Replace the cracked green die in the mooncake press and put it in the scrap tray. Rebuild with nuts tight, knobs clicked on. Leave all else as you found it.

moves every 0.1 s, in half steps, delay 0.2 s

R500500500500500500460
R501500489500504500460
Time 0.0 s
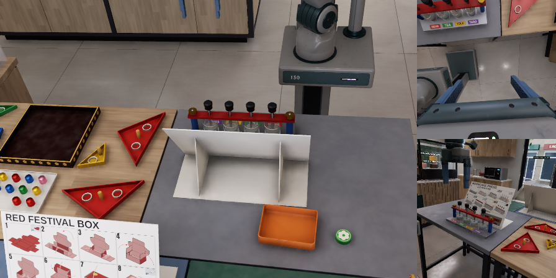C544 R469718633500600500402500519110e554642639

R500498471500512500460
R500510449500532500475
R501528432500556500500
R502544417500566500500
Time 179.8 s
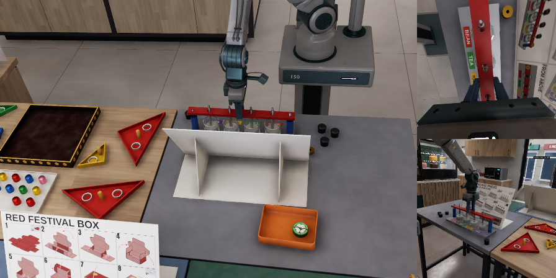C544 R496773562501600499483499401032e518660626

hold
R498500504
R496500503
R496500500
hold
R499500497
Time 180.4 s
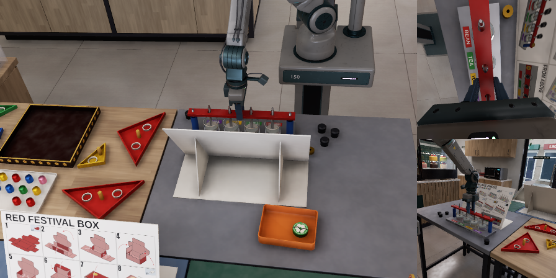C544 R496773562501600499483499401031e518660626

hold
R501500498
R503502499
R504502502
R502506501502500501500
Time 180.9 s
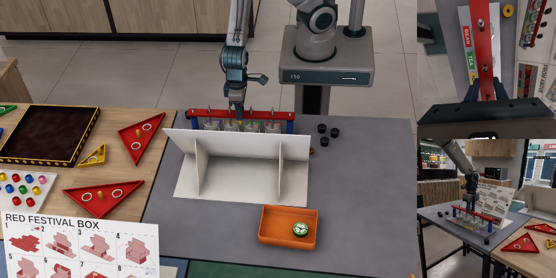C544 R496773561501600499484500401031e518660626

R499508502
R497510501
R499510502
hold
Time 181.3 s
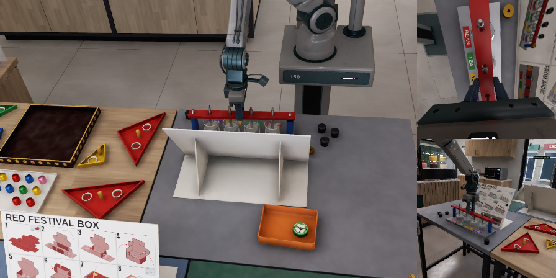C544 R496774562501600500483500401031e517661625

R499510502
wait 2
R499502502
R499494502
R497488501
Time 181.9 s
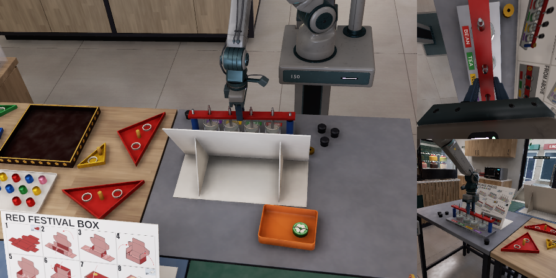C544 R496774562501600500483500401031e518660625

R497484501
R500490500
R502500501
hold
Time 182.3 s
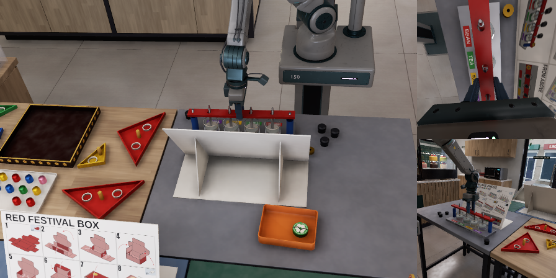C544 R496773562500600500483500401031e519659625

R499502502
R498500504
R496498503
R496498503
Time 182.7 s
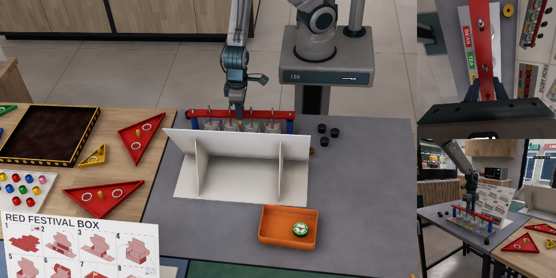C544 R496773562500600500483500401031e518660625

R496498500
hold
R496498498
R498498499
R500500500
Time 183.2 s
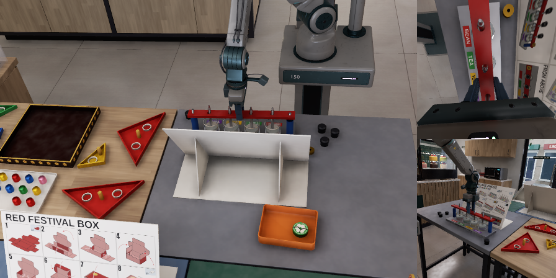C544 R496773561501600500484500401031e518660625

hold
R501500503
R499502502
R497506501
R497510501
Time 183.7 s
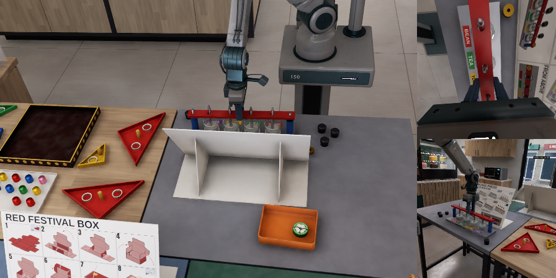C544 R496774562500600500483500401031e518660625

R497510501
hold
hold
R497500501
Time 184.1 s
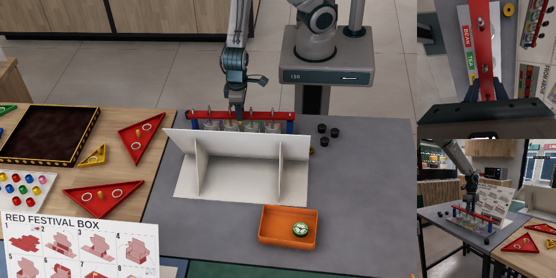C544 R496774562501600500483500401031e517660625

R499492502
R502486501
R502484501
R504492500
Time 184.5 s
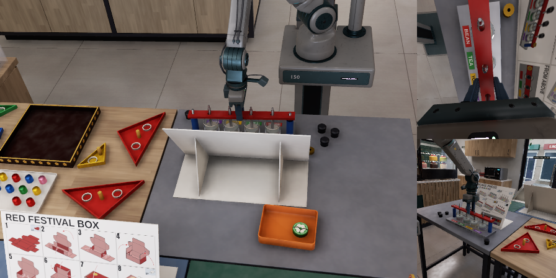C544 R496773562500600500483500401031e519660625

R504502500
hold
R501500503
hold
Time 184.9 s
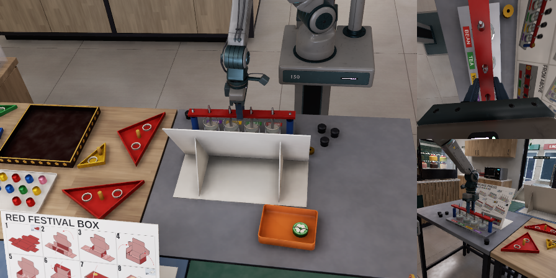C544 R496773562500600500483500401031e519659625

R498500504
hold
R497500501
R498500499
R501500498
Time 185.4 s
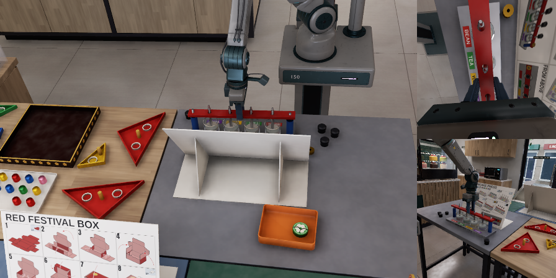C544 R496773562500600500483500401031e519660625

R504498497
hold
R502498501
R504500502
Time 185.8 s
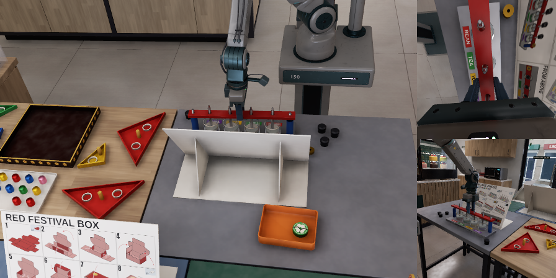C544 R496773561500600500483500401031e519660625

R502504501
R501508503
R501508503
R501510503
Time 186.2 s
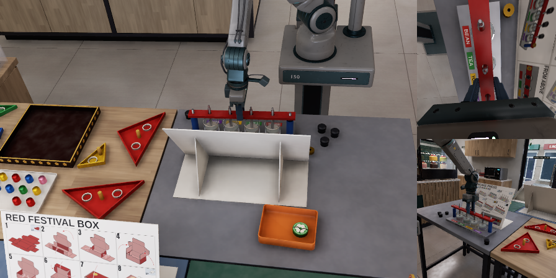C544 R496774561500600500483500401031e518660625

hold
hold
R500500500
R500492500
R500486500
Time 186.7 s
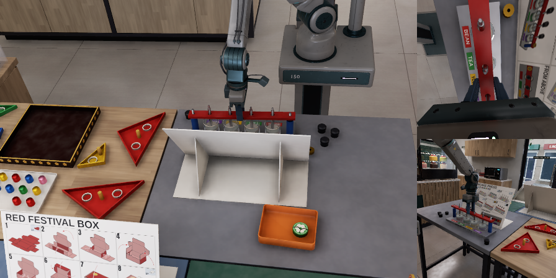C544 R496774562501600500483500401031e518660625

R498484499
R498492499
R501502498
R502504501
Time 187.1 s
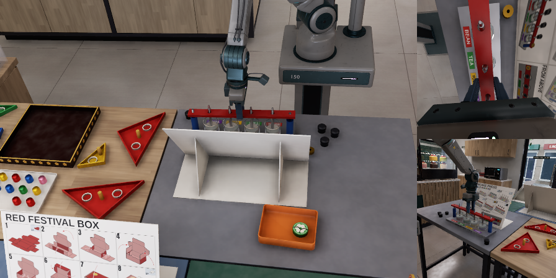C544 R496772561500600500483500401031e519659625

R501500503
R498498504
R496498503
R496498500
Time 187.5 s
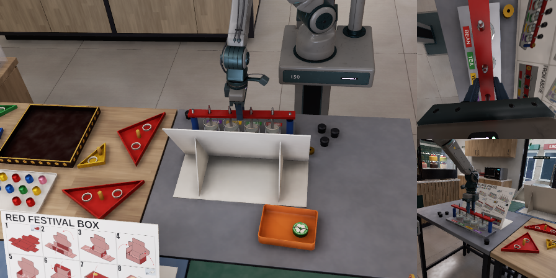C544 R496773562500600500483500401031e519659625

R496500498
R497500496
hold
R499498497
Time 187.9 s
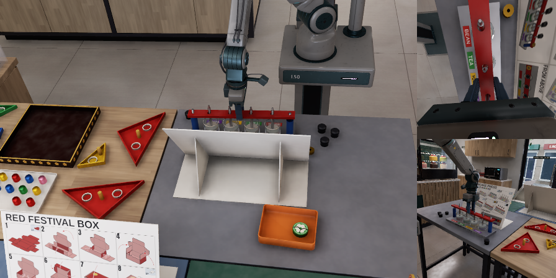C544 R496773561501600500483500401031e518660625

R501498498
R503498499
hold
R502502501
R499508502
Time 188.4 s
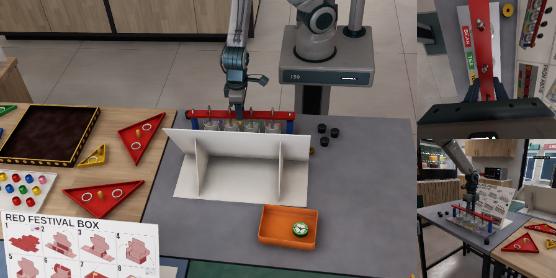C544 R496773561500600500483500401031e519660625

R497510501
R500508500
R500504500
hold
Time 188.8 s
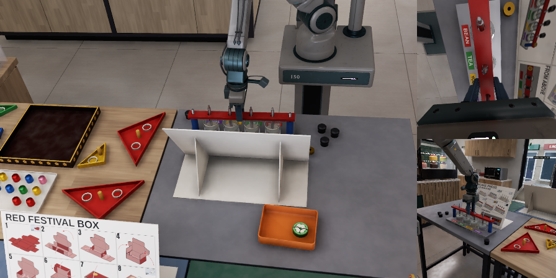C544 R496775561499600500483500401031e518660624

hold
R500502500499500497516
hold
hold
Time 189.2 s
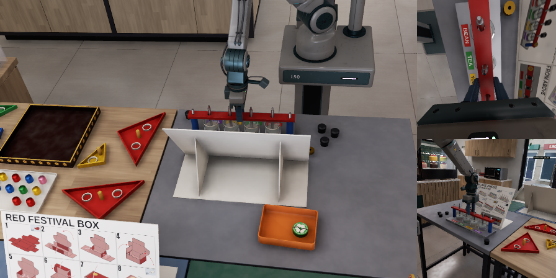C544 R496776561499600500483500401046e518661624

hold
hold
hold
R503474499
R506448496
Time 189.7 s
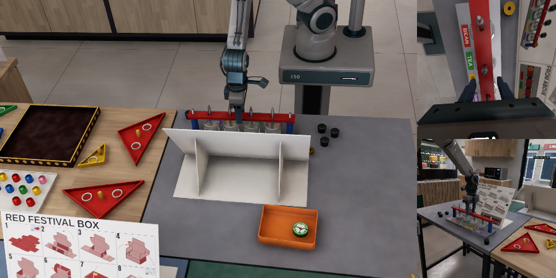C544 R496776561500600500484500401047e517661624

R522428491
R543424480
R566440467
R583464460
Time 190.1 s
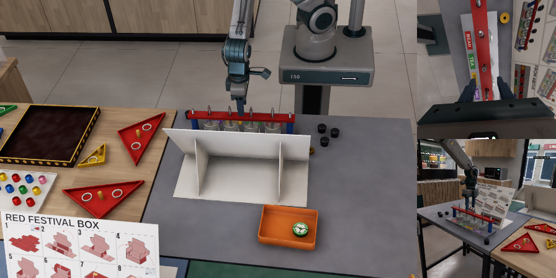C544 R500762559500600500483500401047e525655627

R591488457e526492477
R597502455e518498471
R594514456
R594522456
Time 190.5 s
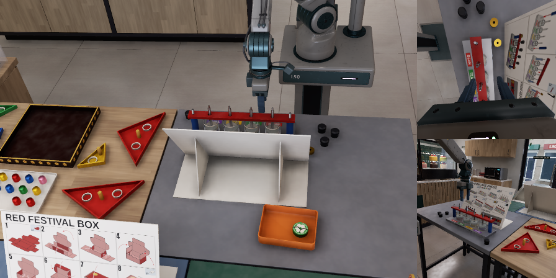C544 R520758550500600500483500401047e532652622

R590534459
R585544461500502500500
R577558464
R568570468
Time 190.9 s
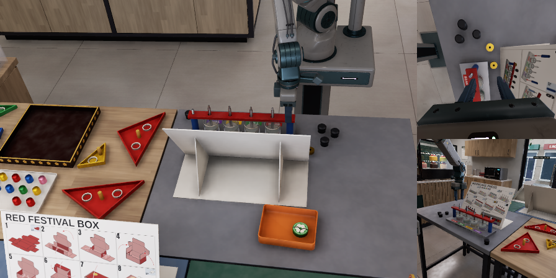C544 R539765541500600500483500401047e535655611

R551584476
R536588484
R520576492
R508556497
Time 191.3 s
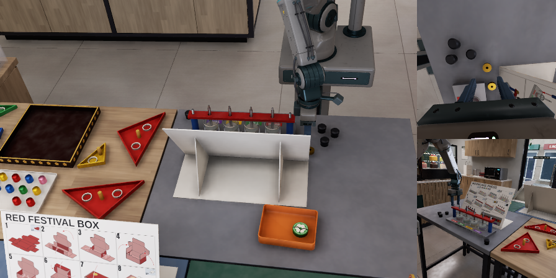C544 R551782536500600500483500402047e536663597

R502528501500500500500
hold
hold
R500500500
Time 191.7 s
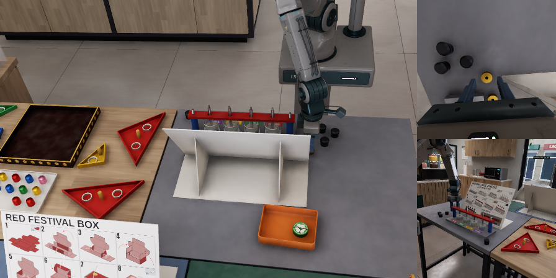C544 R552790535501600500483500402047e535667592

hold
hold
hold
R497518501
R498538499
